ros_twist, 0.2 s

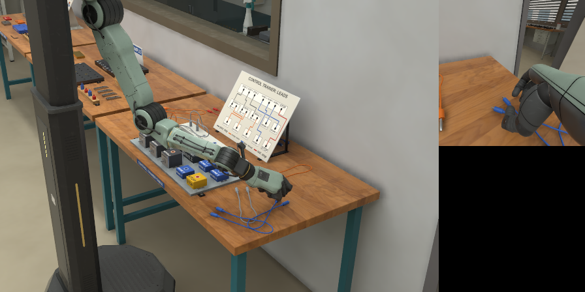R 494 -509 56, 45 25 -86, 61 -79 9, 13, tips 22 33 129, 23 79 130, 8 52 90, -13 48 80. Base. Camera -572 -1848 1078, 47 76 -44, 85 -52 1

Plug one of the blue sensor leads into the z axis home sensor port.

twist: {linear: {x: 0.000, y: -0.022, z: -0.048}, angular: {x: 0.02, y: 0.00, z: -0.03}}
gripper: {position: 0.013}
thumb: {thumb_x: 0.000, thumb_y: 0.000, thumb_z: 0.000}
index: {index_x: 0.000, index_y: 0.000, index_z: 0.000}
middle: {middle_x: 0.000, middle_y: 0.000, middle_z: 0.000}
ring: {ring_x: 0.000, ring_y: 0.000, ring_z: 0.000}
cmd_vel: {linear: {x: 0.000, y: 0.000}, angular: {z: 0.00}}
